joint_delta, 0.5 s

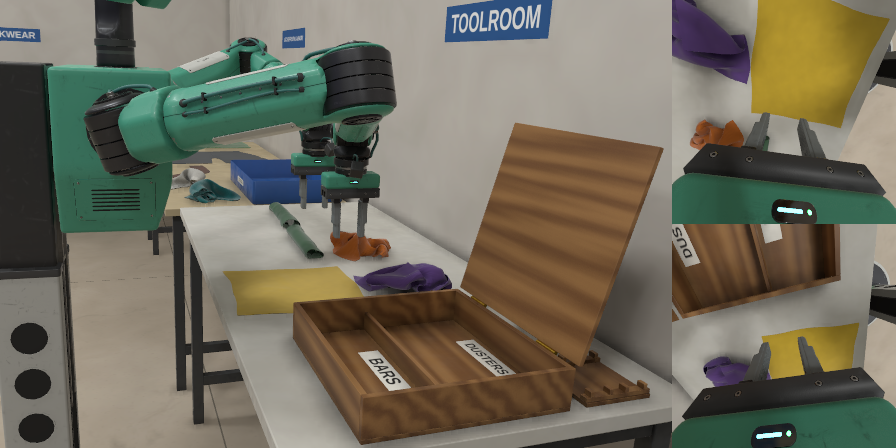R joints 109 38 -112 118 98 -74 -14, 497 -141 1046, 1 0 -100, -100 1 -1, 41. L joints 114 35 -118 117 -78 69 -16, 496 132 1045, 0 -1 -100, -100 3 0, 42. Torso joints 694. Base. Camera 94 -1350 1378, 29 93 -24, 96 -29 4

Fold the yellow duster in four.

R498501499496500501495500 L498496500494502501498500 B440580493
